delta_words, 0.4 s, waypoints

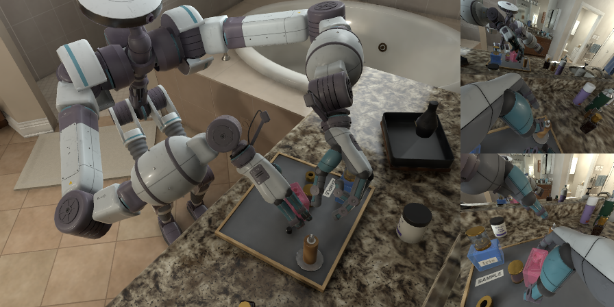R 85 744 581, 48 87 15, 30 0 -95, 95, tips 22 0 154, 30 115 155, 6 115 154. L 145 642 482, -49 71 -51, -75 -5 66, 15, tips 22 -33 153, 23 -83 155, 8 -55 93. Camera 809, -7 69 72, 99 10 0

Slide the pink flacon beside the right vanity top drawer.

R right 0 close 8t500503500i500496500m500495500 L right 0 open 1t500501500i500500500m500500500
